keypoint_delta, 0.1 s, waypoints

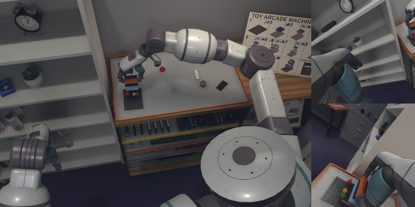R -120 1043 829, -2 100 0, -99 -2 -12, 36, tips 21 20 153, 21 97 154, 9 56 78. L -370 908 406, 0 100 0, 47 0 -88, 119, tips 21 14 152, 30 -130 154, 6 -130 154. Camera 1183, 0 83 55, 100 0 0

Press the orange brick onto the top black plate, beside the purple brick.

R501509500484499497515500501t502531493i504468493m500500500 L500500499
